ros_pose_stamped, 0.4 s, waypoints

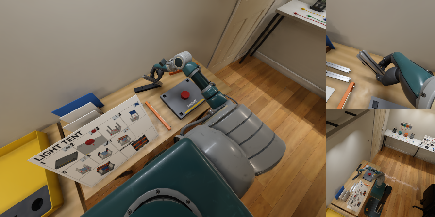R 510 -265 134, 0 47 -88, 100 -1 -1, 15, tips 15 36 124, 24 66 125, 6 67 124, -10 43 56, -22 42 51. Base. Head -35 63. Camera 104 -41 661, 36 -26 -90, -58 -81 0
pose: {position: {x: 0.5101, y: -0.2649, z: 0.1338}, orientation: {x: -0.691, y: -0.681, z: -0.171, w: 0.173}}
gripper: {position: 0.0151}
thumb: {thumb_x: 0.0150, thumb_y: 0.0364, thumb_z: 0.1237}
index: {index_x: 0.0236, index_y: 0.0659, index_z: 0.1254}
middle: {middle_x: 0.0057, middle_y: 0.0673, middle_z: 0.1243}
ring: {ring_x: -0.0099, ring_y: 0.0430, ring_z: 0.0555}
little: {little_x: -0.0217, little_y: 0.0417, little_z: 0.0505}
base: {forward: 0.0000, left: 0.0000, turn_left: 0.000}
head: {pan: -0.619, tilt: 1.107}

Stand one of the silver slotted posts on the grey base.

pose: {position: {x: 0.4406, y: -0.2877, z: 0.1671}, orientation: {x: -0.629, y: -0.614, z: -0.332, w: 0.344}}
gripper: {position: 0.0013}
thumb: {thumb_x: 0.0170, thumb_y: 0.0498, thumb_z: 0.1192}
index: {index_x: 0.0229, index_y: 0.0578, index_z: 0.1232}
middle: {middle_x: 0.0055, middle_y: 0.0616, middle_z: 0.1224}
ring: {ring_x: -0.0101, ring_y: 0.0433, ring_z: 0.0553}
little: {little_x: -0.0212, little_y: 0.0413, little_z: 0.0513}
base: {forward: 0.0000, left: -0.0001, turn_left: 0.000}
